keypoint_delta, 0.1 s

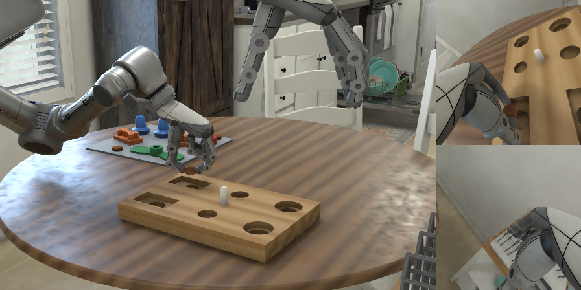R 88 141 658, -1 100 0, 99 1 -15, 104, tips 9 -10 133, 25 112 135, 7 113 135, -11 113 131. L -55 410 1141, 0 100 0, -99 -1 12, 12, tips 16 -30 122, 19 -66 124, 7 -49 68, -11 -46 60. Base. Camera 470, 0 30 95, 100 1 0

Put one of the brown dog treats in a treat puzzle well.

R500500500t500500500 L500504500512500498488500501t501493498i501505498m500501501r500500500 B500500500
